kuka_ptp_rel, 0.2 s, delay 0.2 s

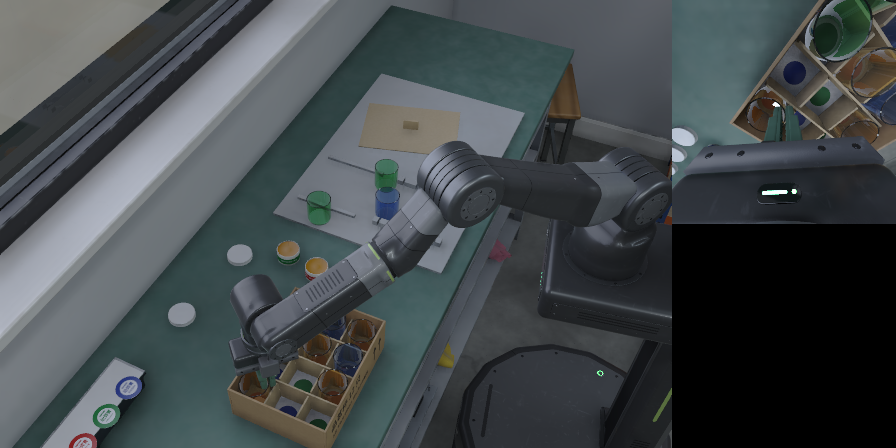R joints -43 71 40 0 68 98, 628 439 897, 1 1 -100, -81 -58 -2, 4. Torso joints 535. Base. Camera 292 1100 2066, 20 -66 -72, -96 -28 -1

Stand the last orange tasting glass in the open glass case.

GRIP(19.5)
